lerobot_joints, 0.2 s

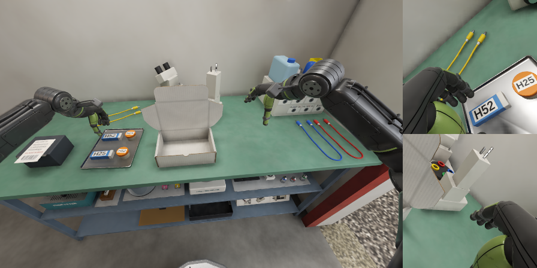R joints 67 58 -45 109 63 -74 28, 544 -252 211, 20 7 -98, 94 26 21, 96, tips 15 -12 123, 21 106 124, 4 106 125, -13 107 122, -28 104 102. L joints 80 50 -74 69 69 -60 19, 647 361 95, 0 0 -100, -100 2 0, 54, tips 15 -12 125, 21 -81 126, 4 -81 125, -12 -82 121, -27 -84 109. Torso joints 323. Base. Camera 106 -8 518, 73 -8 -68, -10 -99 0
{"right_j1.pos": 67.3, "right_j2.pos": 57.6, "right_j3.pos": -44.8, "right_j4.pos": 109.2, "right_j5.pos": 63.2, "right_j6.pos": -74.0, "right_j7.pos": 28.0, "right_grip.pos": 100, "right_thumb_x.pos": 15.0, "right_thumb_y.pos": -12.1, "right_thumb_z.pos": 123.1, "right_index_x.pos": 21.1, "right_index_y.pos": 105.7, "right_index_z.pos": 124.2, "right_middle_x.pos": 4.0, "right_middle_y.pos": 106.4, "right_middle_z.pos": 125.3, "right_ring_x.pos": -12.5, "right_ring_y.pos": 106.7, "right_ring_z.pos": 121.6, "right_little_x.pos": -28.2, "right_little_y.pos": 104.4, "right_little_z.pos": 102.2, "left_j1.pos": 80.0, "left_j2.pos": 49.6, "left_j3.pos": -74.2, "left_j4.pos": 68.7, "left_j5.pos": 69.4, "left_j6.pos": -59.9, "left_j7.pos": 19.3, "left_grip.pos": 56, "left_thumb_x.pos": 15.2, "left_thumb_y.pos": -12.5, "left_thumb_z.pos": 124.7, "left_index_x.pos": 20.7, "left_index_y.pos": -81.3, "left_index_z.pos": 125.5, "left_middle_x.pos": 4.2, "left_middle_y.pos": -81.3, "left_middle_z.pos": 125.3, "left_ring_x.pos": -12.3, "left_ring_y.pos": -82.3, "left_ring_z.pos": 121.5, "left_little_x.pos": -27.4, "left_little_y.pos": -83.6, "left_little_z.pos": 108.8, "t1.pos": 323.5, "forward.pos": 0.0, "left.pos": 0.0, "turn_left.pos": 0.0}

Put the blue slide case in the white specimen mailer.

{"right_j1.pos": 67.3, "right_j2.pos": 57.5, "right_j3.pos": -44.8, "right_j4.pos": 109.1, "right_j5.pos": 63.2, "right_j6.pos": -74.0, "right_j7.pos": 28.0, "right_grip.pos": 100, "right_thumb_x.pos": 14.9, "right_thumb_y.pos": -12.0, "right_thumb_z.pos": 123.1, "right_index_x.pos": 21.1, "right_index_y.pos": 105.6, "right_index_z.pos": 124.3, "right_middle_x.pos": 3.9, "right_middle_y.pos": 106.3, "right_middle_z.pos": 125.3, "right_ring_x.pos": -12.6, "right_ring_y.pos": 106.7, "right_ring_z.pos": 121.6, "right_little_x.pos": -28.2, "right_little_y.pos": 104.3, "right_little_z.pos": 102.2, "left_j1.pos": 77.9, "left_j2.pos": 45.7, "left_j3.pos": -74.1, "left_j4.pos": 61.8, "left_j5.pos": 69.4, "left_j6.pos": -56.6, "left_j7.pos": 16.3, "left_grip.pos": 56, "left_thumb_x.pos": 15.4, "left_thumb_y.pos": -12.1, "left_thumb_z.pos": 124.7, "left_index_x.pos": 20.7, "left_index_y.pos": -81.6, "left_index_z.pos": 125.5, "left_middle_x.pos": 4.2, "left_middle_y.pos": -81.2, "left_middle_z.pos": 125.3, "left_ring_x.pos": -12.3, "left_ring_y.pos": -82.6, "left_ring_z.pos": 121.5, "left_little_x.pos": -28.0, "left_little_y.pos": -84.2, "left_little_z.pos": 109.5, "t1.pos": 323.4, "forward.pos": 0.0, "left.pos": 0.0, "turn_left.pos": 0.0}
